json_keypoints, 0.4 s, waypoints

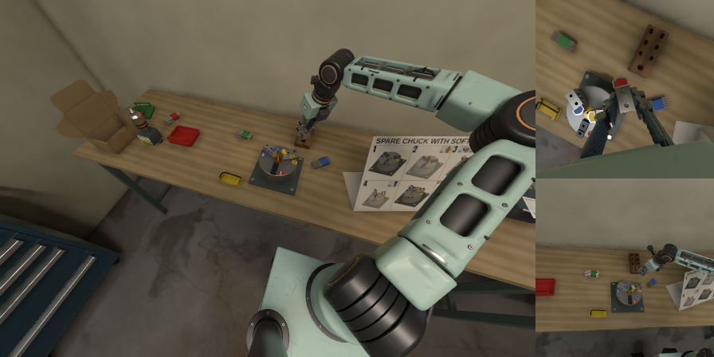R 564 187 1021, 22 18 -96, 65 -76 1, 30. Base. Camera -13 157 1516, 52 17 -84, 31 -95 0
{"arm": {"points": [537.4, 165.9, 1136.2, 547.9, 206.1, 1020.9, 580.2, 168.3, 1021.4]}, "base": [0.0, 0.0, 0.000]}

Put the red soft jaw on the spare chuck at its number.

{"arm": {"points": [417.9, 233.7, 1159.7, 454.7, 251.9, 1046.4, 460.0, 232.3, 1046.8]}, "base": [0.0, -0.1, 0.000]}
